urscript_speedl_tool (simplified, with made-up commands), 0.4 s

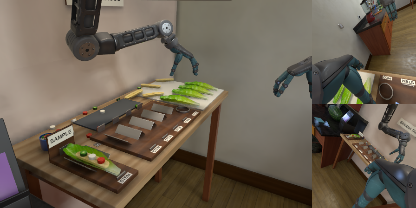R 503 280 825, 0 100 1, -99 0 16, 96, tips 15 -12 123, 21 106 124, 4 106 125, -13 107 122. L 135 282 1108, 0 100 -1, -98 0 -22, 96, tips 15 12 123, 21 -106 124, 4 -106 125, -13 -107 122. Base. Camera 479, 1 37 93, 100 -2 0

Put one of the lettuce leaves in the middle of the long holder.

right: speedl(in_tool([0.000, 0.000, 0.000, 0.00, 0.00, 0.00]), a=5)
right: rq_move(0)
right: set_thumb([0.000, 0.000, 0.000])
right: set_index([0.000, 0.000, 0.000])
right: set_middle([0.000, 0.000, 0.000])
right: set_ring([0.000, 0.000, 0.000])
left: speedl(in_tool([0.000, 0.000, 0.000, 0.00, 0.00, 0.00]), a=5)
left: rq_move(0)
left: set_thumb([0.000, 0.000, 0.000])
left: set_index([0.000, 0.000, 0.000])
left: set_middle([0.000, 0.000, 0.000])
left: set_ring([0.000, 0.000, 0.000])
set_base([0.068, -0.015, 0.538])
